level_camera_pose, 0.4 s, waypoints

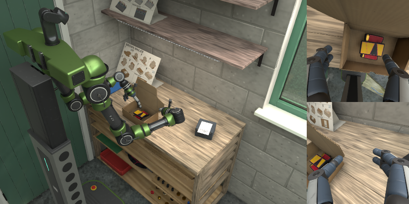R 111 1247 1479, 15 53 84, 99 0 -17, 72, tips 0 -46 146, 12 44 147, -12 44 147. L -148 1296 1619, 15 97 17, 77 -1 -64, 122, tips 0 70 146, 12 -69 147, -12 -69 147. Camera 2274, 0 62 78, 100 0 0
R528812620515553584599500483072t500500500i500500500m500500500 L463824655515597517577499436122t500500500i500500500m500500500

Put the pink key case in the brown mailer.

L434824688508598519596497472122
